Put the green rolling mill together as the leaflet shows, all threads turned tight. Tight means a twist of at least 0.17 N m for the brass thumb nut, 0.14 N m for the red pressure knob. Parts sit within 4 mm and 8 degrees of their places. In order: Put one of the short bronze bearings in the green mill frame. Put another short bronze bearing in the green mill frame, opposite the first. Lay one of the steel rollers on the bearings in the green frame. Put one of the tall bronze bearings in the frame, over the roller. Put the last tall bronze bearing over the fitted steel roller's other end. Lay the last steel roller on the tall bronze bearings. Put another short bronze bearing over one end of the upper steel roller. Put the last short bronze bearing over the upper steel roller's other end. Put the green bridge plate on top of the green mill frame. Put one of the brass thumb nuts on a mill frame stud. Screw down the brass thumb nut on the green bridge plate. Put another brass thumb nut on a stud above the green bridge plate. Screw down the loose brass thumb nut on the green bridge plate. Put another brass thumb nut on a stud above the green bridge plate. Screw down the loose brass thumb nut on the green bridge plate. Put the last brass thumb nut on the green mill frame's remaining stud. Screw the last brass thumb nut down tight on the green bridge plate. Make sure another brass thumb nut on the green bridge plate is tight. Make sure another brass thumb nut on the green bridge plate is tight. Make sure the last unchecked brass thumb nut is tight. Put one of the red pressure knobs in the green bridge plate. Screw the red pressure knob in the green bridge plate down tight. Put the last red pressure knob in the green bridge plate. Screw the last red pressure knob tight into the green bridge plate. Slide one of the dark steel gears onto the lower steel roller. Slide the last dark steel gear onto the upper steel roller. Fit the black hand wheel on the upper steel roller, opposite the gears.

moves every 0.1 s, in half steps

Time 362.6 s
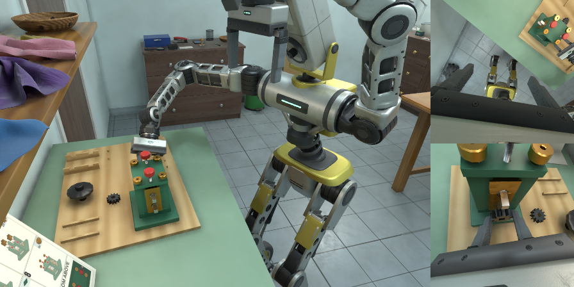C531 R444649447501567426410468470041e470594552 L519547400500600500437500578110e584521409

R503502489
R503502489
R503502489
R503502489
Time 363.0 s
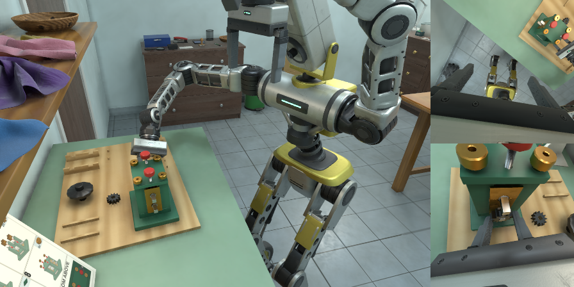C531 R445649444501567426410468470041e469594550 L519547400500600500437500578110e584521409

R501502490
R501502495502498499500
hold
R499502498500500500500
hold
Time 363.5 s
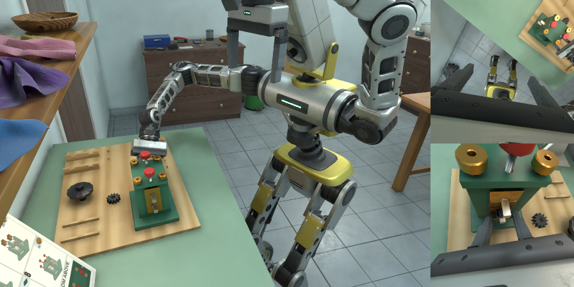C531 R445649443502567426410469469041e469594549 L519547400500600500437500578110e584521409

R499504498500500500510
R499504498500500500508
R499502498
hold
